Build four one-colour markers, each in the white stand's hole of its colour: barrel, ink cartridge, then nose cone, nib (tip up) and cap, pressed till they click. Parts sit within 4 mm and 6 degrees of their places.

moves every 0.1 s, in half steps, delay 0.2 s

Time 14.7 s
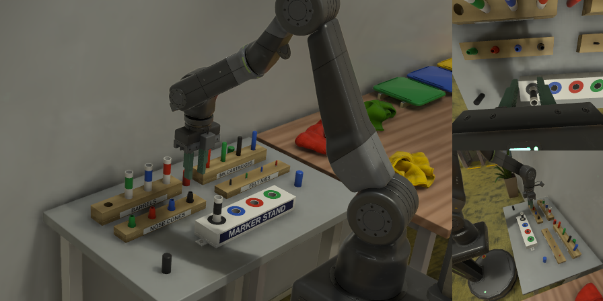C527 R493705630500600500569500573034e543584583

R424502555
R431504550
R442506543
R462508529
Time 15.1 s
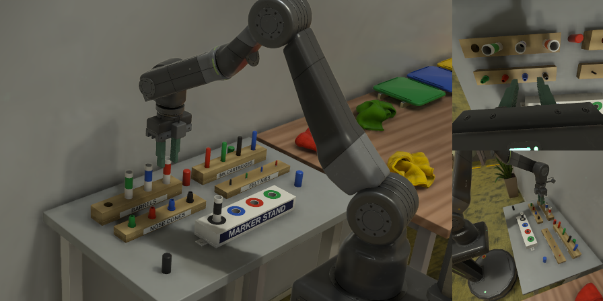C527 R475706642500600500569500573034e531594591

R478510517
hold
hold
R502498500
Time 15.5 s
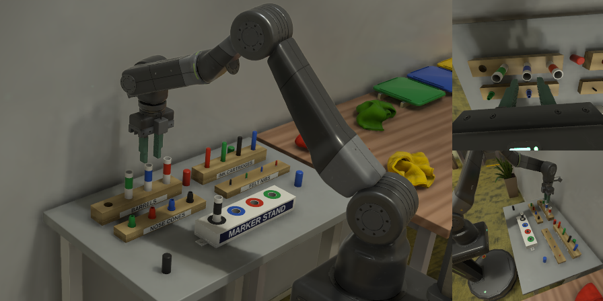C527 R465708650500600500569500573034e524602595

hold
R502502500
R502512498
R502526498
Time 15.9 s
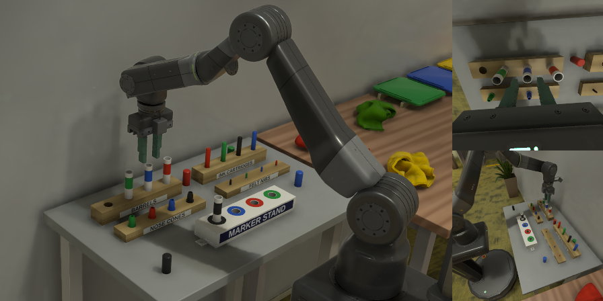C527 R465708650500600500569500573034e524603596

R500538498
R502542500
R502534500
R502522500
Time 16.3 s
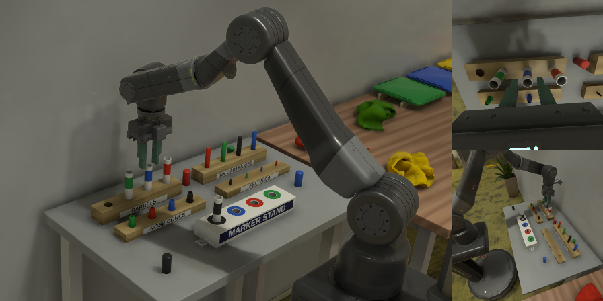C527 R465715650500600500569500573034e521606597

R502510498
hold
hold
R502498498500500500483
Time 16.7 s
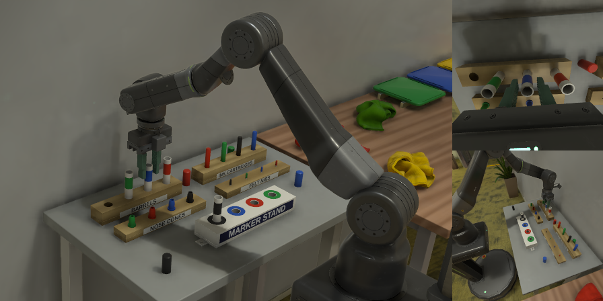C527 R465720650500600500569500573034e520607598

hold
hold
R502498500
hold
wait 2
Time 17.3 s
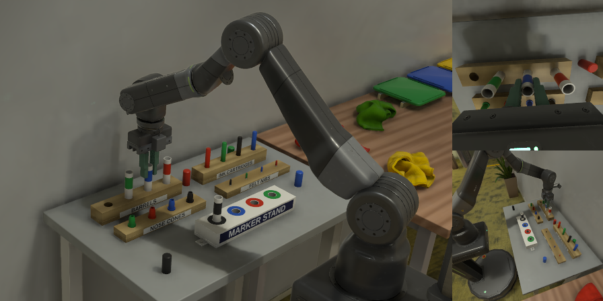C527 R465719650500600500569500573020e520607598

R502498500500500500496
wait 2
R502482498
R502464498
R511440495
R525428491
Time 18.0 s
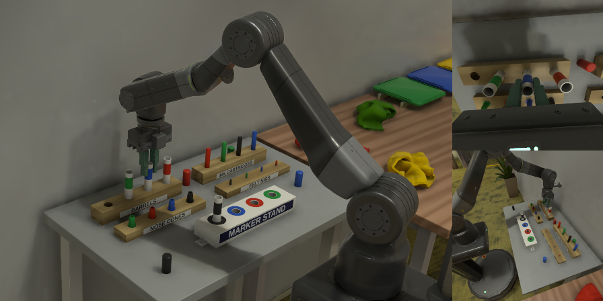C527 R465717650500600500569500573020e521607597

R557444479
R585472469
R597490464
R599500465
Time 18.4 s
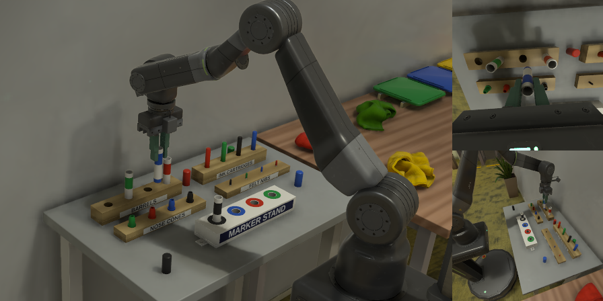C527 R474705647500600500569500573020e529598593

R601504465
R602504463
R600502463
R597504464
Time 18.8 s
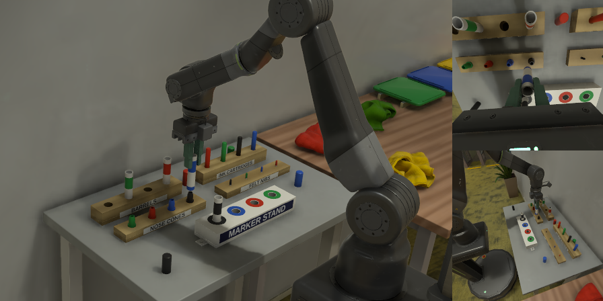C527 R496705639499600500569500573020e542586588

R591508467
R578510472
R555510479
R534510486
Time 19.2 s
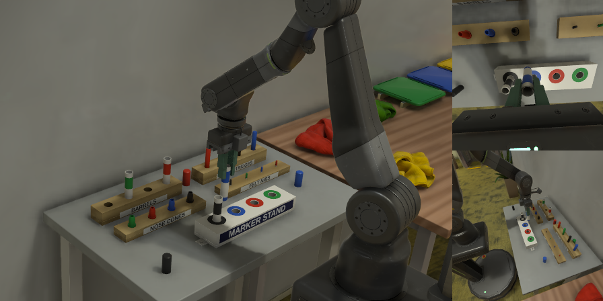C527 R516707631500600500569500573020e553579583

R515508494
hold
hold
hold
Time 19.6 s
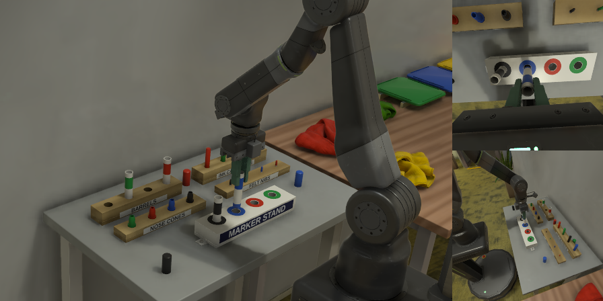C527 R523709629500600500569500573020e557578582

R502508498
R502516498
R502516498
R502514498
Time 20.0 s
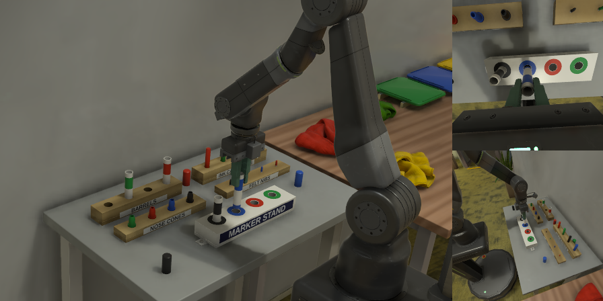C527 R523711629500600500569500573020e555579583

R502518498
R502524500
R500528500
R500528500
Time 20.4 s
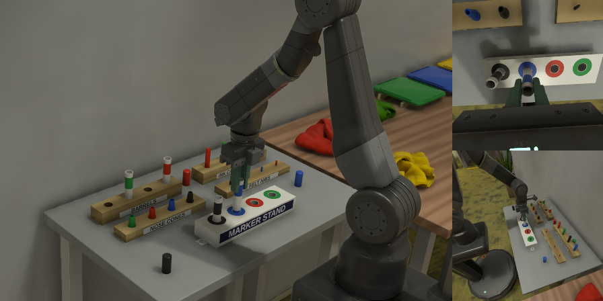C527 R523715629500600500569500573020e553580585

R500520498
R502512498500500500514
R502506500
hold
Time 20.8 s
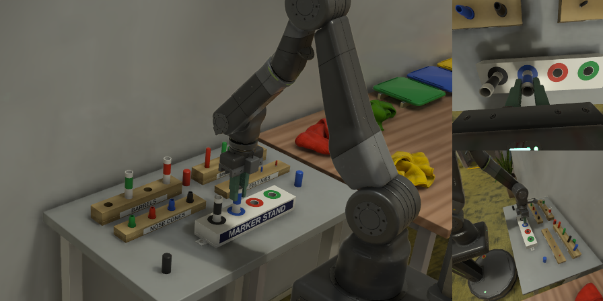C527 R523720629500600500569500573020e549583588

hold
hold
hold
hold
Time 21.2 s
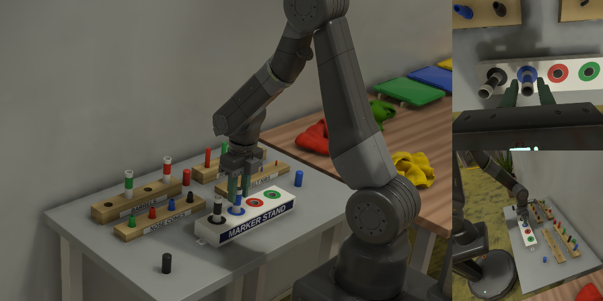C527 R523720629500600500569500573034e549583588

hold
R502484498
R500468498
R496446503
R485434510
R458446527
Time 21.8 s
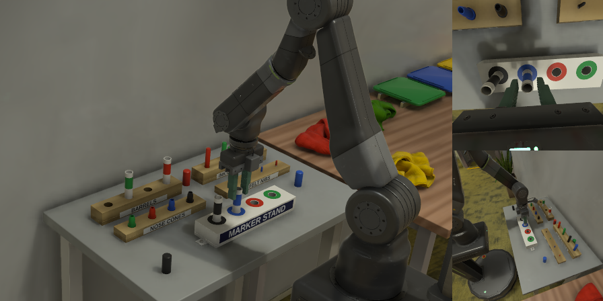C527 R522717629500600500569500573034e551581586

R434468544
R420486554
R420496556
R420500554
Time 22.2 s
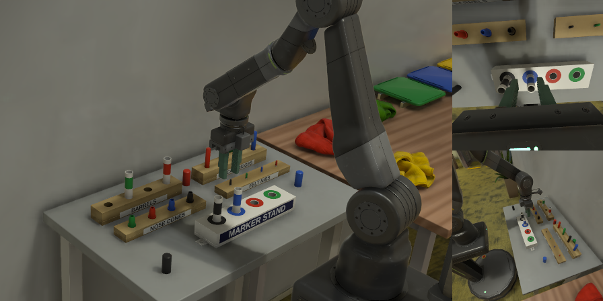C527 R511705637500600500569500573034e550582587

R420500554
R420500554
R422502554
R429504547
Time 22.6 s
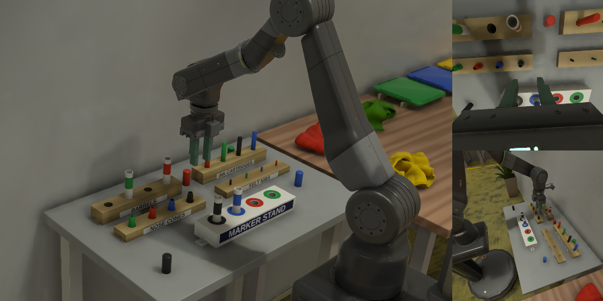C527 R493706649500600500569500573034e539591595

R440506541
R460508529
R478510517
R491506507
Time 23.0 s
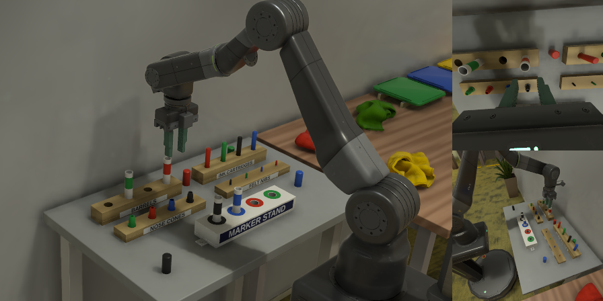C527 R479707659501600500569500573034e531599600

hold
R502498498
hold
hold
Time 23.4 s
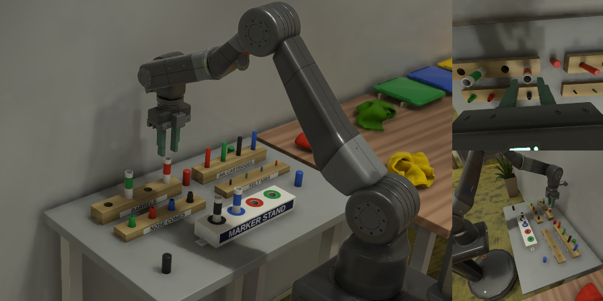C527 R476708661500600500569500573034e529602602

hold
R502514498
R502528498
R500538500
